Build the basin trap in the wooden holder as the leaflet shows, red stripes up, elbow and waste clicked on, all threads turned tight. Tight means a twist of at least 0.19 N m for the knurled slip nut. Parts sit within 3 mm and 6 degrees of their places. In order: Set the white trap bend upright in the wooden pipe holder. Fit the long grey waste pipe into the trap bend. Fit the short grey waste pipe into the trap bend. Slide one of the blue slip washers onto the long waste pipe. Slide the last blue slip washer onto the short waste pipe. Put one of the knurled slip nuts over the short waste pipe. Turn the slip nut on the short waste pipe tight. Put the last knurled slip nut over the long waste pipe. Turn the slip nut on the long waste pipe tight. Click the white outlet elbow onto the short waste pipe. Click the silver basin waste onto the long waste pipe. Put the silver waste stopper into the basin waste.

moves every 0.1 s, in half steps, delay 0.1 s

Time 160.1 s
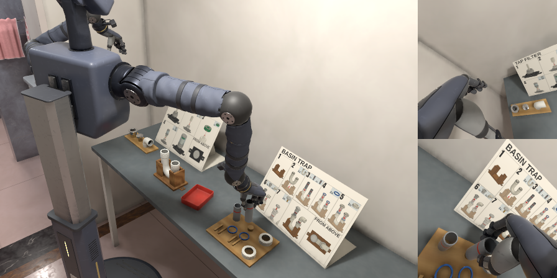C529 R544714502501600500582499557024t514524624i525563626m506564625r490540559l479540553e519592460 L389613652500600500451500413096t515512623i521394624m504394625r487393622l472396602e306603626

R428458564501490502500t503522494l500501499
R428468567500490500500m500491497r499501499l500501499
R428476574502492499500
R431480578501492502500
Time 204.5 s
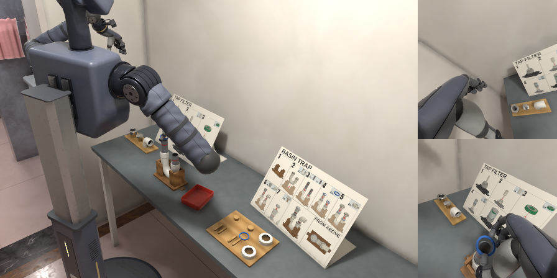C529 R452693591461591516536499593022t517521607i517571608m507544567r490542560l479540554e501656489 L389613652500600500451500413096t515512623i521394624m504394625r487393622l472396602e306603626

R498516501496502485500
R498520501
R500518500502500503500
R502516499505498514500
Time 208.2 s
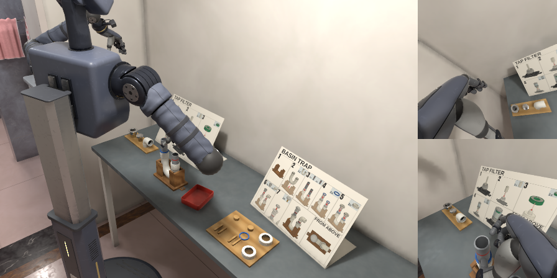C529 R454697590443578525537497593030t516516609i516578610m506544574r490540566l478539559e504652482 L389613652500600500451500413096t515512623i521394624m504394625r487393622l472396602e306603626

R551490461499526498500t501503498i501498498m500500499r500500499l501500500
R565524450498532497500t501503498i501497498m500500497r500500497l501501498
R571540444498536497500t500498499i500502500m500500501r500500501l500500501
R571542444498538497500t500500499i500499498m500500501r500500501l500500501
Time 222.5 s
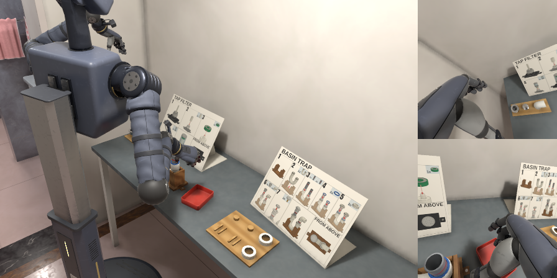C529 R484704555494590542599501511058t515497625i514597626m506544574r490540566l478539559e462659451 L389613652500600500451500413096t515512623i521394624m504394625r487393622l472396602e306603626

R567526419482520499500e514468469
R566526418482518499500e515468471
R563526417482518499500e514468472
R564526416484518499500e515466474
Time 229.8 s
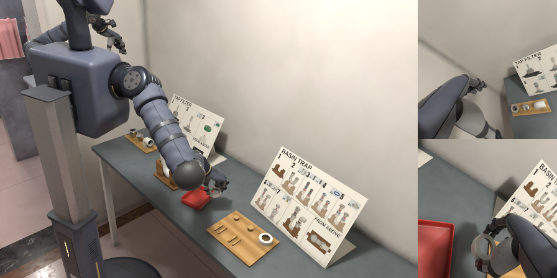C529 R510721533500600500587500549046t515517624i523578625m505578625r490543556l478542551e489640446 L389613652500600500451500413096t515512623i521394624m504394625r487393622l472396602e306603626

R436458574501462502500
R434458572501462502500
R433456571500464503500
R431456568498464501500
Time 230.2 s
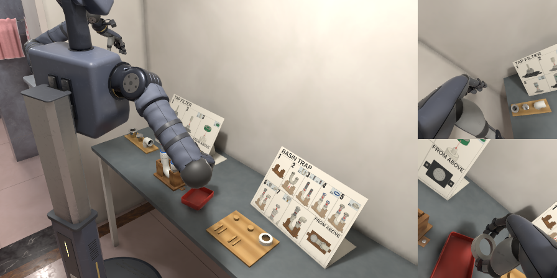C529 R496712549500600500570500572046t515517624i523578625m505578625r490543556l478542551e494644454 L389613652500600500451500413096t515512623i521394624m504394625r487393622l472396602e306603626

R431456565500464500500
R431456565501464502500
R430458563501462502500
R431460562501462502500e509530568
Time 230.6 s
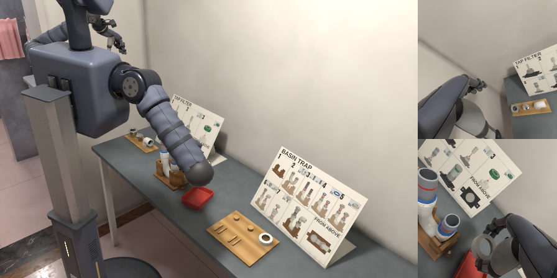C529 R481702563499600500548501588046t515517624i523578625m505578625r490543556l478542551e496652465 L389613652500600500451500413096t515512623i521394624m504394625r487393622l472396602e306603626

R438466554501466502500e506526568
R456488541500476500500e499520548
R473508523500482500500
R489508508501476502500
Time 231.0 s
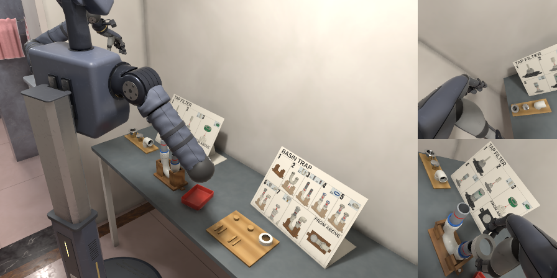C529 R467696575500600499525501597046t515517624i523578625m505578625r490543556l478542551e496658479 L389613652500600500451500413096t515512623i521394624m504394625r487393622l472396602e306603626

R498502501501460502500
R502500499501432502500
R502502499500410503500
R504500499501406502500
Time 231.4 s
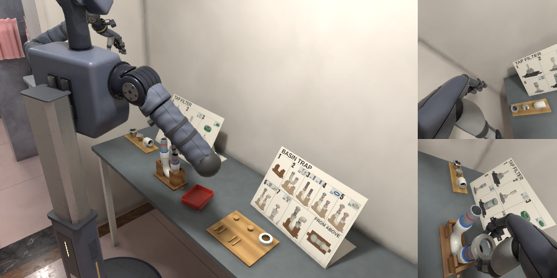C529 R465697576500600499493501600046t515517624i523578625m505578625r490543556l478542551e504651480 L389613652500600500451500413096t515512623i521394624m504394625r487393622l472396602e306603626

R504498502501408502500
R501498502501408502500
R500498500502408503500e518488554
R500498500500406503500
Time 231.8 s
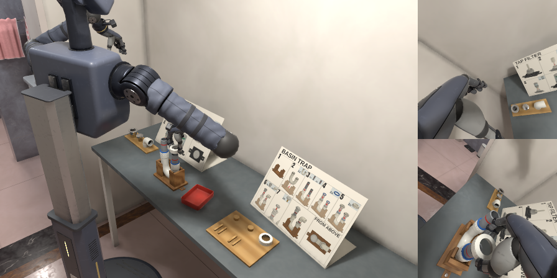C529 R466698576500600499430501571046t515517624i523578625m505578625r490543556l478542551e517638489 L389613652500600500452500413096t515512623i521394624m504394625r487393622l472396602e306603626

R500498500500400503500
R500498500501398502500
R498500501501398502500
R498500501498398501500
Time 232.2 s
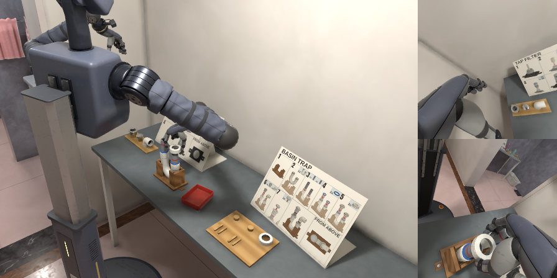C529 R466697576499600500400499506046t515517624i523578625m505578625r490543556l478542551e517640505 L389613652500600500451500413096t515512623i521394624m504394625r487393622l472396602e306603626

R499500498499398498500
R500498500500398500500
R500498500500398500500e480486586
R498500501499398498500e492454592
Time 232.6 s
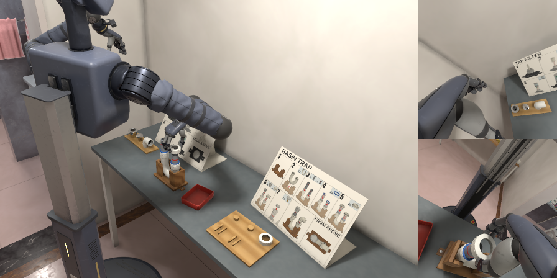C529 R466697576498600500424499435046t515517624i523578625m505578625r490543556l478542551e512641524 L389613652500600500451500413096t515512623i521394624m504394625r487393622l472396602e306603626

R500500500500400497500e497432592
R500498500502400499500e494424588
R502500499500400500500e486430578
R502500499500400500500e480436570
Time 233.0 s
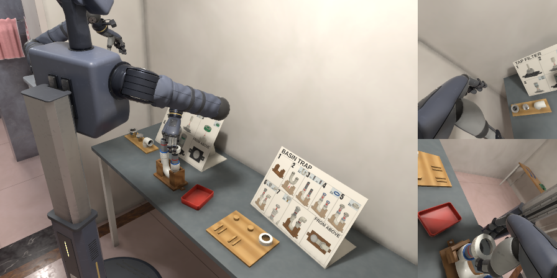C529 R466697576499600500499500400046t515517624i523578625m505578625r490543556l478542551e510625547 L389613652500600500452500413096t515512623i521394624m504394625r487393622l472396602e306603626

R499498498500400500500e477436563
R499498498500420500500e481446547
R500500500500448500500
R500500500500474500500
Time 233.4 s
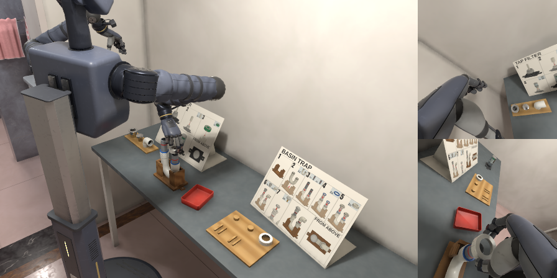C529 R466697576499600500556501417046t515517624i523578625m505578625r490543556l478542551e506615556 L389613652500600500451500413096t515512623i521394624m504394625r487393622l472396602e306603626

hold
hold
hold
R497514500499500498500
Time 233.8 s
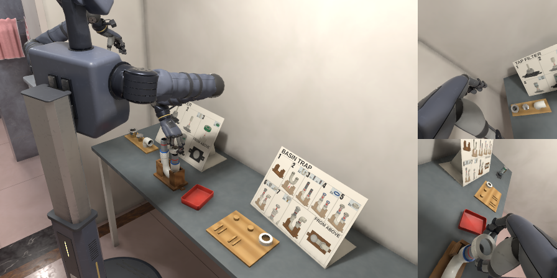C529 R466697576499600500566501425046t515517624i523578625m505578625r490543556l478542551e506614557 L389613652500600500451500413096t515512623i521394624m504394625r487393622l472396602e306603626

R496528501498500497500
R496530501
R500528500
R502536499
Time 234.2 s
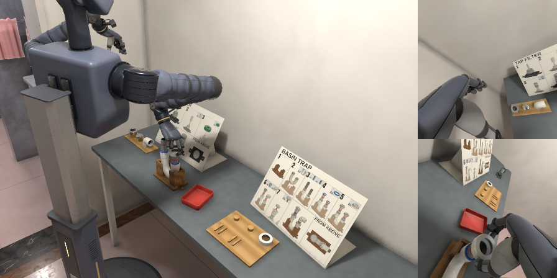C529 R465703576500600498566499425046t515517624i523578625m505578625r490543556l478542551e503618558 L389613652500600500451500413096t515512623i521394624m504394625r487393622l472396602e306603626

R502546499
R499548498
R499540498
R500522500
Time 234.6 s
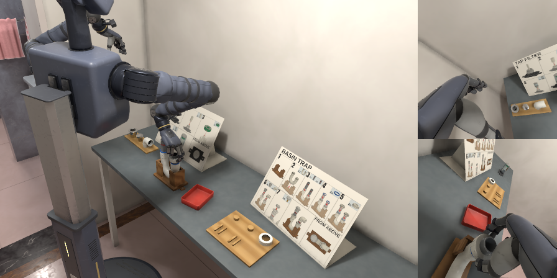C529 R466711576500600498566499425046t515517624i523578625m505578625r490543556l478542551e501622558 L389613652500600500451500413096t515512623i521394624m504394625r487393622l472396602e306603626

R500508500
hold
hold
R500502500
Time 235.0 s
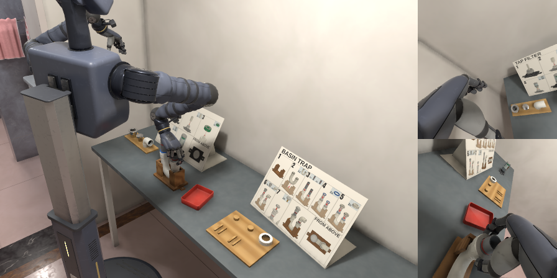C529 R466714576500600499566499425046t515517624i523578625m505578625r490543556l478542551e500624558 L389613652500600500451500413096t515512623i521394624m504394625r487393622l472396602e306603626

R500500500503502500500t502526494i499487498m501487497
R499500498503516500500t502523495i499489498m501488497
R499502498502534499500t502521496m501489498
R502502499500564500500t502520496i498490498
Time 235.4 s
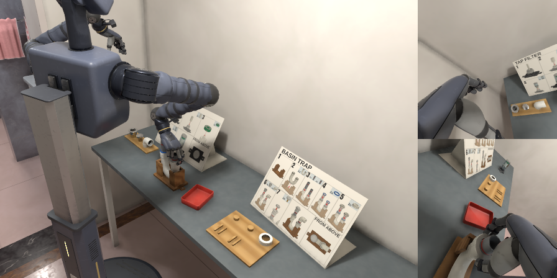C529 R466714576500600500562500421047t515517624i524578625m506578625r490543556l478542551e501624557 L389613652500600500451500413096t515512623i521394624m504394625r487393622l472396602e306603626

R503502500500590500500t502519497i498491499m500490498e521514469
R503502500500604500500t502518497
R503502500501606502500i499491499
R502502499501606502500t502517497m500490498e537512442
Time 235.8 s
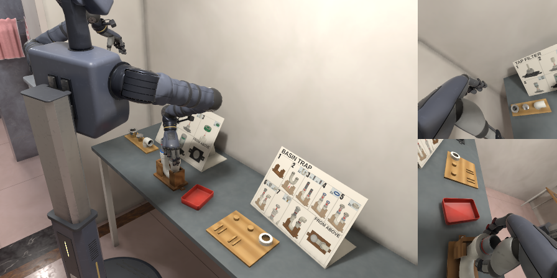C529 R466714576501600500507500400047t515516624i523578625m507579625r490543556l478542551e505627551 L389613652500600500451500413096t515512623i521394624m504394625r487393622l472396602e306603626

R502502499501606502500
R502502499500606500500
R502500499500606500500e540502420
R500500500501606502500
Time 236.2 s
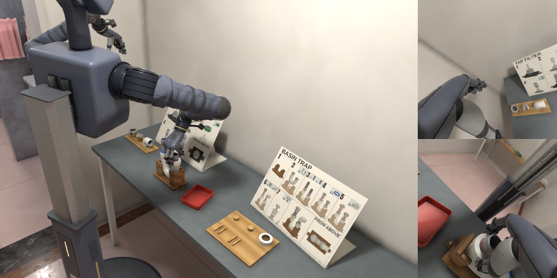C529 R466714575501600500434500425047t515516624i523578625m507579625r490543556l478542551e513630537 L389613652500600500451500413096t515512623i521394624m504394625r487393622l472396602e306603626

R500500500501606502500
R502500499501606502500e530492410
R502500499503604500500
R500500500502594499500i499492499m500491498
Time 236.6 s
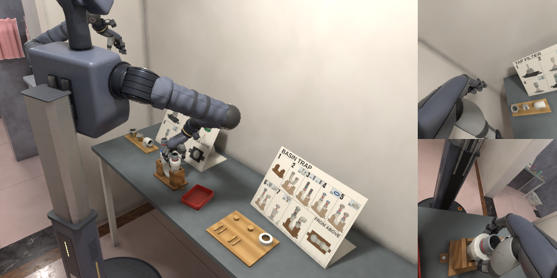C529 R466714575500600499400500493047t515516624i523578625m507579625r490543556l478542551e521629519 L389613652500600500451500413096t515512623i521394624m504394625r487393622l472396602e306603626

R500500500500584500500
R499500498501578502500e503500445
R499500498501574502500e489526433
R497500500500572500500e475550424
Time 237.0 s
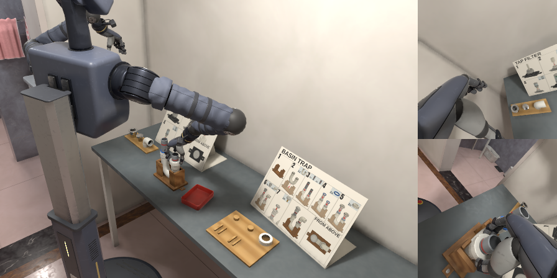C529 R466714575500600500417500555047t515516624i524578625m507579625r490543556l478542551e523628505 L389613652500600500452500413096t515512623i521394624m504394625r487393622l472396602e306603626

R499500498500574500500
R500500500502578499500
R500500500500580497500
R498500501499588498500
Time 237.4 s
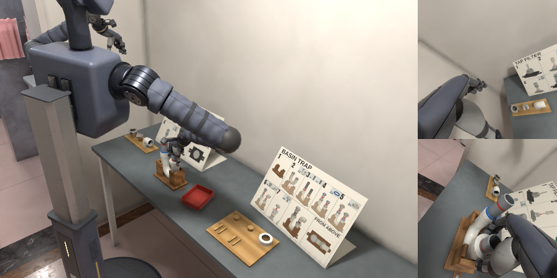C529 R465714575499600500458500591047t515516624i524578625m507579625r490543556l478542551e517638490 L389613652500600500451500413096t515512623i521394624m504394625r487393622l472396602e306603626

R500500503500600500500
R500500503500606497500
R498500501500606497500t503517497
R498500501499606498500
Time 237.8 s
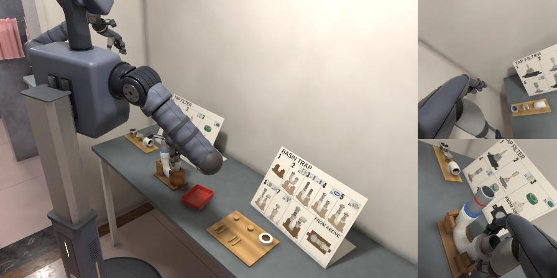C529 R465714575499600500528500596047t515516624i524578625m507579625r490543556l478542551e500656482 L389613652500600500451500413096t515512623i521394624m504394625r487393622l472396602e306603626

R500500503499606498500
R500500503499606498500e381562552
R498500501499602498500
R498500501497582500500
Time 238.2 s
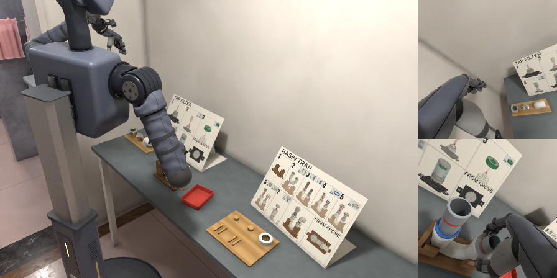C529 R466714576499600501588500548047t516516624i524578625m507579625r490543556l478542551e475672488 L389613652500600500451500413096t515512623i521394624m504394625r487393622l472396602e306603626

R497500500497556500500
R498502501499528498500
hold
R500500500498502501500
